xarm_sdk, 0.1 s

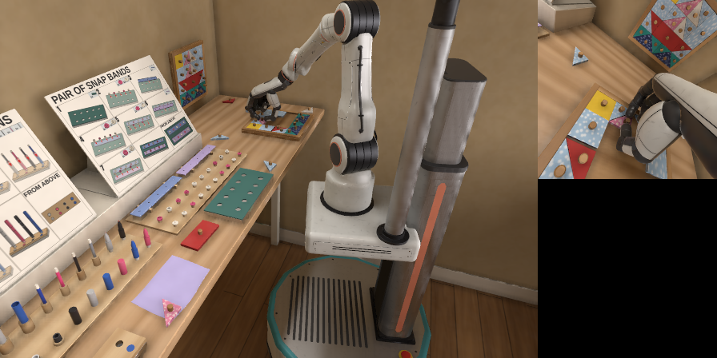R 391 -412 18, 5 -1 -100, 96 -26 5, 4, tips 24 48 154, 26 85 156, 9 62 99, -14 58 88, -30 57 80. Base. Camera 192 991 640, 10 -84 -54, -99 -12 0
arm.set_servo_cartesian([390.9, -412.1, 18.2, 177.0, 0.0, 75.0])
arm.set_gripper_position(27)
arm.move_thumb(23.9, 47.7, 154.4)
arm.move_index(25.9, 84.5, 156.5)
arm.move_middle(8.8, 62.1, 99.4)
arm.move_ring(-14.4, 57.9, 88.4)
arm.move_little(-30.3, 56.5, 79.9)
base.move(0.0, 0.0, 0.0)

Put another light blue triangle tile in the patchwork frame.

arm.set_servo_cartesian([391.0, -411.7, 20.5, 177.0, 0.0, 75.0])
arm.set_gripper_position(29)
arm.move_thumb(24.0, 48.0, 154.4)
arm.move_index(24.9, 85.2, 156.4)
arm.move_middle(8.8, 62.2, 101.7)
arm.move_ring(-14.4, 57.9, 91.0)
arm.move_little(-30.2, 55.8, 81.5)
base.move(0.0, -0.1, 0.0)
